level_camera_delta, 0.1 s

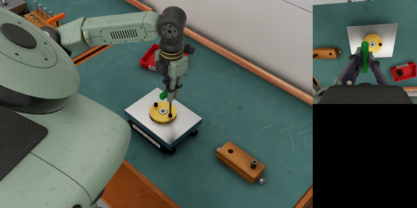R 38 811 833, 1 100 0, -66 1 75, 14. Base. Camera 1006, 0 72 69, 100 1 0

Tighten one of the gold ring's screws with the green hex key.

R500501501500556501486 B500500500
